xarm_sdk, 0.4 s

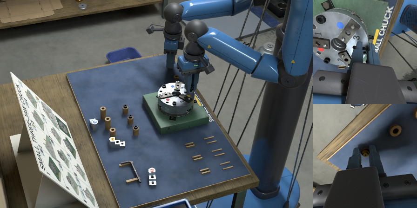R 268 -230 36, 0 0 -100, 49 87 0, 20. L 297 14 117, 0 0 -100, -100 0 0, 12. Base. Camera 933 1249 1250, -29 -69 -66, -93 35 4
right.set_servo_cartesian([268.2, -229.5, 35.7, -179.9, 0.0, 150.4])
right.set_gripper_position(181)
left.set_servo_cartesian([296.6, 13.7, 117.3, 179.9, 0.0, -90.0])
left.set_gripper_position(109)
base.move(0.0, 0.0, 0.0)

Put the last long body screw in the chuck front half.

right.set_servo_cartesian([268.9, -229.5, 35.6, -179.9, -0.1, 149.9])
right.set_gripper_position(0)
left.set_servo_cartesian([296.7, 13.7, 115.0, 180.0, 0.0, -90.1])
left.set_gripper_position(245)
base.move(-0.1, 0.1, 0.0)
